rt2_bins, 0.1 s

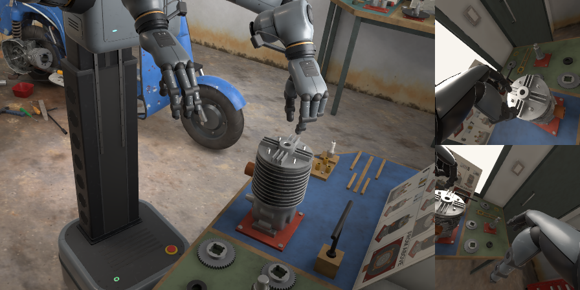R 476 -135 343, 13 -1 -99, 98 -13 13, 96, tips 17 -13 122, 29 106 123, 6 107 125, -18 107 121. L 601 102 280, 1 1 -100, -95 32 0, 20, tips 17 -21 123, 26 -71 124, 6 -44 75, -13 -40 67. Base. Camera 1098 -605 755, -60 58 -55, 65 76 9

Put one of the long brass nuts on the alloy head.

0 128 128 128 128 128 128 0 128 128 128 128 128 128 128 128 128 128 128 128 121 145 123 128 128 109 218 128 123 127 128 132 127 128 128 128 128 128 128 128 128 128
